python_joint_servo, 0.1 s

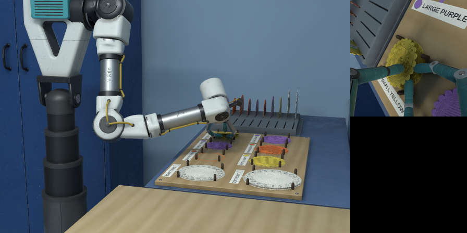R joints -20 0 74 111 -115 83 -65, 273 -538 815, 74 0 -67, -67 0 -74, 18, tips 0 -16 199, 14 8 199, -13 8 199. Torso joints 386. Base. Camera -1578 -878 1300, 94 27 -22, 28 -96 0
arm.servo_j([-0.355, -0.001, 1.290, 1.937, -2.012, 1.449, -1.128])
arm.gripper.move(0.018)
arm.move_thumb(0.000, -0.016, 0.199)
arm.move_index(0.014, 0.008, 0.199)
arm.move_middle(-0.013, 0.008, 0.199)
torso.move(0.386)
base.move(0.000, 0.000, 0.000)

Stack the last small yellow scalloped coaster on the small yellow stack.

arm.servo_j([-0.390, -0.013, 1.319, 1.946, -1.971, 1.459, -1.146])
arm.gripper.move(0.019)
arm.move_index(0.014, 0.007, 0.199)
arm.move_middle(-0.014, 0.008, 0.199)
